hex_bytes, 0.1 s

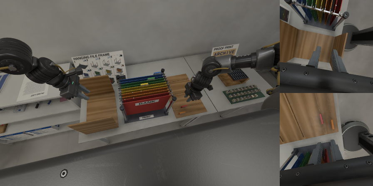R 326 655 348, 0 100 -1, 22 -1 -98, 24. L -277 486 280, 34 94 6, 19 0 -98, 31. Base. Head -12 59. Camera 861, 0 86 51, 100 0 0

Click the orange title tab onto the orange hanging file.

81E851915800800800C8A800800800800800800B8D800800800800800
